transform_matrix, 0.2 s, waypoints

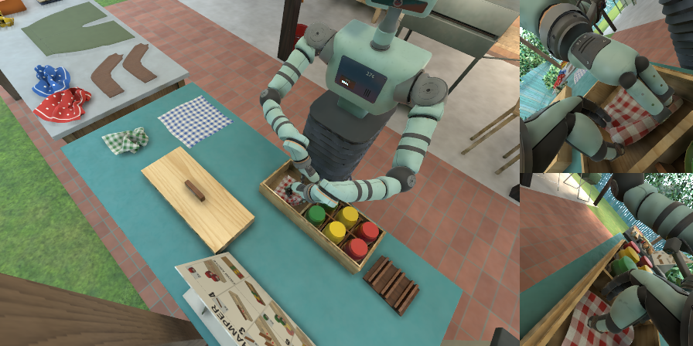R 470 95 834, 1 0 -100, 3 100 0, 38, tips 13 14 105, 18 65 106, 3 65 106. L 547 93 833, 0 0 -100, 2 100 0, 39, tips 12 -14 105, 18 -65 105, 3 -65 106. Base. Camera 997 245 1646, -45 -33 -83, -68 73 7
right matrix: -0.999 0.032 0.006 0.470 0.032 0.999 0.003 0.095 -0.006 0.003 -1.000 0.834; gripper: 0.038; thumb: 0.013 0.014 0.105; index: 0.018 0.065 0.106; middle: 0.003 0.065 0.106
left matrix: -1.000 0.017 0.005 0.547 0.017 1.000 0.002 0.093 -0.005 0.002 -1.000 0.833; gripper: 0.039; thumb: 0.012 -0.014 0.105; index: 0.018 -0.065 0.105; middle: 0.003 -0.065 0.106
base: 0.000 0.000 0.000

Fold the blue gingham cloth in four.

right matrix: -0.999 0.031 0.005 0.471 0.031 1.000 0.002 0.096 -0.005 0.003 -1.000 0.851; gripper: 0.039; index: 0.018 0.065 0.105; middle: 0.003 0.066 0.106
left matrix: -1.000 0.017 0.003 0.547 0.017 1.000 0.001 0.094 -0.003 0.001 -1.000 0.849; gripper: 0.040; thumb: 0.013 -0.013 0.105; middle: 0.003 -0.065 0.105
